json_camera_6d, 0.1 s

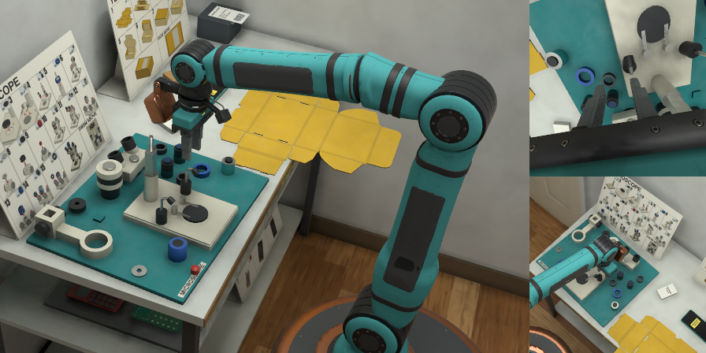R -167 -61 1690, -10 78 62, -41 54 -74, 36. Camera 1158, 10 -78 -62
{"arm": {"position": [-0.167, -0.061, 1.690], "rotation": [0.907, 0.328, -0.263, -0.408, 0.536, -0.739], "gripper": 0.036}}

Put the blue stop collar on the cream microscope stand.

{"arm": {"position": [-0.156, -0.084, 1.721], "rotation": [0.973, 0.208, -0.104, -0.210, 0.591, -0.779], "gripper": 0.036}}
